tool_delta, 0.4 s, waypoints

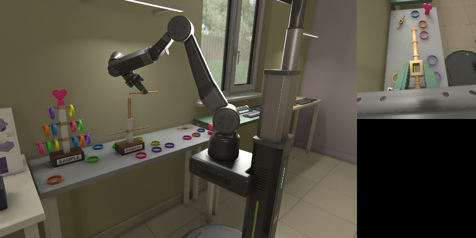R -191 179 1216, 51 73 46, 67 0 -74, 23. Base. Camera 522, 1 27 96, 100 -3 0

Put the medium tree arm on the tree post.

R448502421498503502477
